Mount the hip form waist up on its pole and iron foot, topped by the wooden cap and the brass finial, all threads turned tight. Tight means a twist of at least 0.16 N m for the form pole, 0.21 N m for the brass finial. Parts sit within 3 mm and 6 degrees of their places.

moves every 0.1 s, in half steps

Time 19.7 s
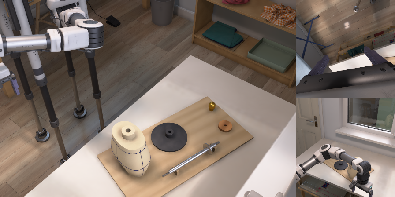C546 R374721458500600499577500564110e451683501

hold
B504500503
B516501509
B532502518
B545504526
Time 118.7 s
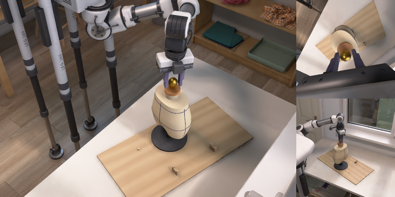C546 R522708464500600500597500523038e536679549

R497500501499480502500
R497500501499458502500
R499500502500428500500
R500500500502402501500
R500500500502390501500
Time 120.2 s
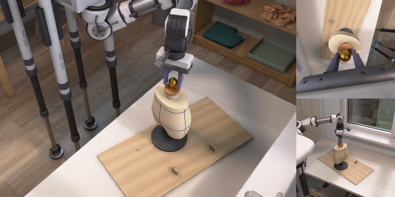C546 R521708465500600500405500532038e533669552

R500500500500388500500
R500500500500388500500e499500502
R500498500502386501500e503506499
R500500500502388501500e504506497
R500500500500388500500e499498502
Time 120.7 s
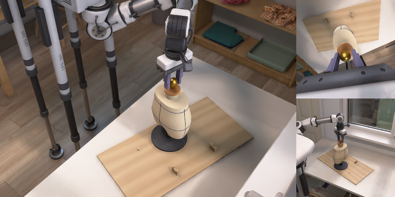C546 R521708464500600500424500435038e533670552

R500500500500386500500e499498502
R500500500502386501500e498496499
R500500500502388501500e498496499
R500500500502388501500e503506499
R500500500500388500500e500500500
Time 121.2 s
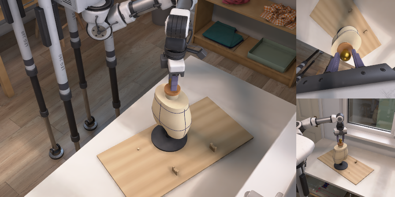C546 R521708465500600500518500402038e533670552

R500500500500388500500e496492503
R500500500502406501500e500500500
R500500500502430501500
R500502500500458500500
hold
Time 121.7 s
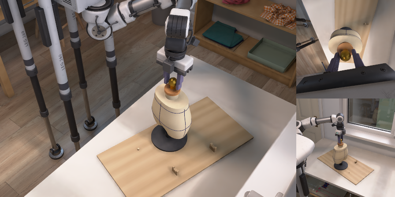C546 R521709464500600499580500440038e532668553

hold
R501500498500500500487
hold
hold
hold
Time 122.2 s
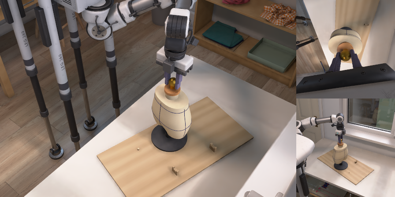C546 R521709464500600499581500442029e532668553

R499500502500502500500
R499500502500520500495
R500500500500544500500e510522494
R500500500500572500500
R500500500500596500500
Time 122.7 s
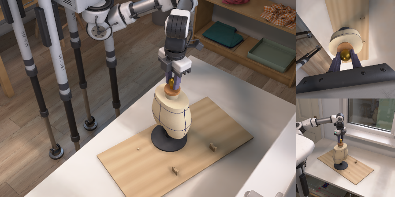C546 R521708464500600500552500415029e533672552

R500500500498610499500
R500500500498614499500
R500500500498612499500e508520493
R501500498498612499500e504510497
R501500498497612501500e499498502
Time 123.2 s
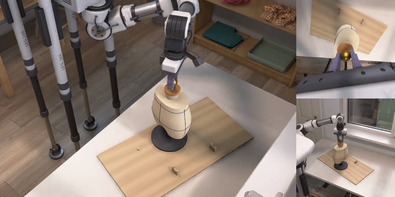C546 R521709465500600501453501412029e536678549

R501500498497614501500e501500503
R499500497497614501500e502504501
R499500497497614501500e501502503
R499500497497612501500e500500504
R499500497496612503500e500498504
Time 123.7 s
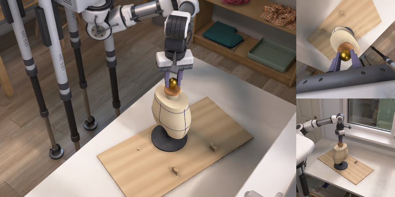C546 R522709465501600501400501496029e536678549

R499500497496614503500
R497500496497614501500e500502500
R497500496499614502500e500500500
R497500496499612502500e498494504
R496500498499612502500
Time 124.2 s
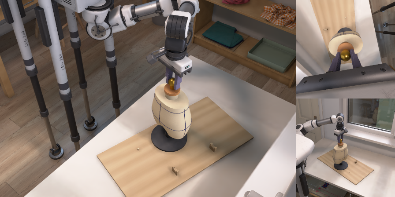C546 R522709465501600500446500584029e536678550

R496500498499614502500e500500500
R496500498499614502500e500500500
R496500498497614501500e498494504
R496500498497614501500e500500500
R496500500497614501500e501504498
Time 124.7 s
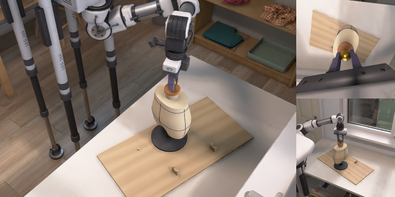C546 R522709465500600500546500589029e536678549

R496500500497612501500e500502500
R496500500497612501500
R496500500497594501500e501500503
R497500501499572502500e497488507
R497500501499542502500
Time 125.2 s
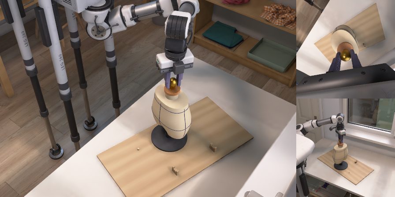C546 R522709464500600500597500526029e536678549

hold
hold
R497500501499500502510
R497500501499500502509
hold
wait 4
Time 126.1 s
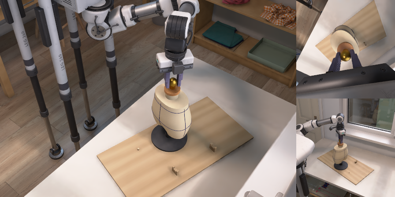C546 R522709464500600500597500522036e536678549

hold
R500500500500498500500
R500500500500480500500
R500500500500458500500
R500500500500428500500
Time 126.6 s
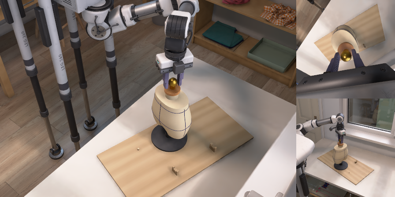C546 R521709465500600499593500537038e536677550

R500500500502402501500
R500500500502390501500
R502500501500388500500
R500498500500388500500e492482507
R500498500502386501500e497494501
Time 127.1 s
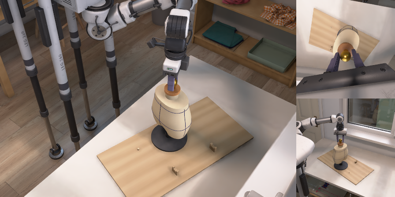C546 R521709465500600500522500598038e532669553

R501500498502386501500e500500500
R500500500500388500500e504508500
R500500500500388500500e502502501
R500500500500388500500e500502500
R500500500502386501500e497496501
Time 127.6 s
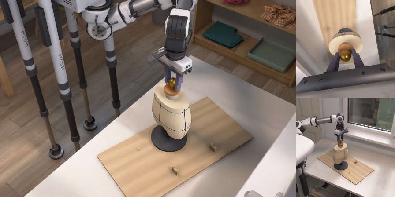C546 R522709465500600500427500568038e533670552

R498500499502386501500e503506499
R500500500500388500500e499498502
R500502500500388500500e502502501
R500500500500386500500e496492503
R500500500502388501500e500502500
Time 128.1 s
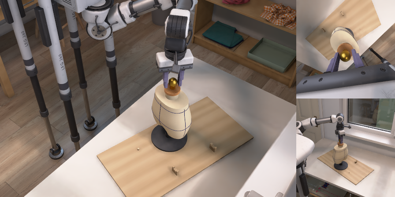C546 R521709464500600499404500471038e532669553

R500500500502388501500e501504498
R500500500502386501500e503504499
R500500500500386500500e500498500
R500500500500388500500e499498502
R500500500502388501500e497496501
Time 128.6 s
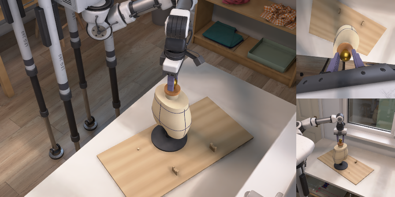C546 R521709464500600499477499403038e533670553

R500500500502386501500e498498499
R500500500502386501500e504506497
R500500500500390500500e500500500
R500500500500406500500
R500500500502430501500
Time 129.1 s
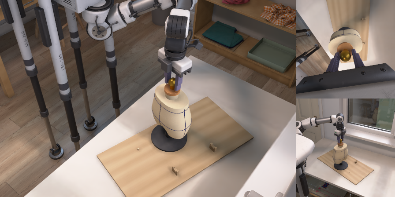C546 R521709464500600499569499428038e532668553

R500498500502460501500
R500500500500484500500
hold
R500500500500500500488
hold
hold
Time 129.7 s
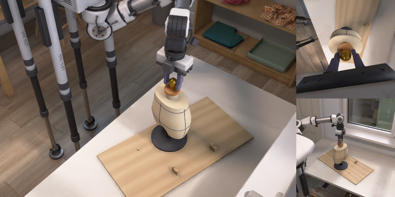C546 R521709464500600500581500442038e531666553

hold
hold
hold
R500500500500502500500
R500500500500520500495
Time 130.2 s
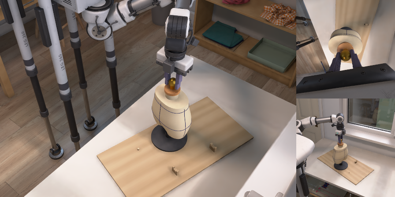C546 R521709464500600500580500440029e531666553

R500500500500542500500e512522494
R500500500498572499500
R500500500498596499500
R500500500498610499500
R500500500498612499500
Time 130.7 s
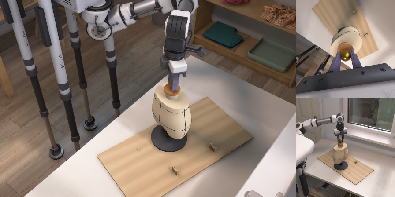C546 R521709465500600500513500401029e534673551

R500500500498612499500
R501500498497614501500e508520497
R501500498497614501500
R501500498497612501500e501500503
R499500497497612501500e500498504
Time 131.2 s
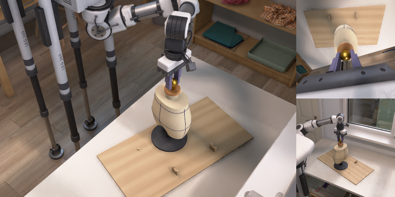C546 R522709465500600501421501438029e536678549

R499500497497614501500e501502503
R499500497497614501500e501504503
R499500497496612503500e500500504
R499500497496612503500e500498504
R497500496497614501500
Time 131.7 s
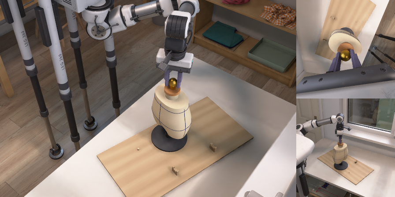C546 R522709465501600500407501537029e536678550

R497500496499614502500e500500500
R497500496499614502500e500502500
R496500498497612501500e498494504
R496500498499614502500
R496500498497614501500e499498502
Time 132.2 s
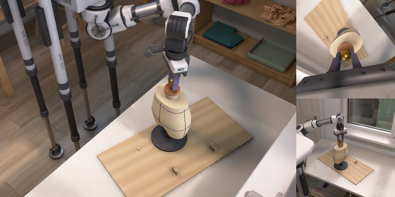C546 R522709465500600500485500599029e536679549

R496500498497614501500e499498502
R496500498498612499500e496492503
R496500498498614499500e500500500
R496500500497614501500e502504501
R496500500497612501500e501500503
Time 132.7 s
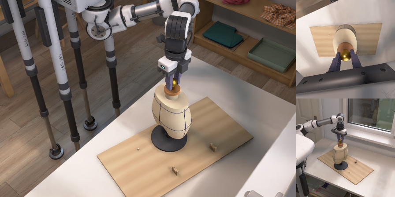C546 R522709464500600500578500563029e536678549

R497500501499594502500
R497500501499570502500
R497500501499542502500
hold
hold
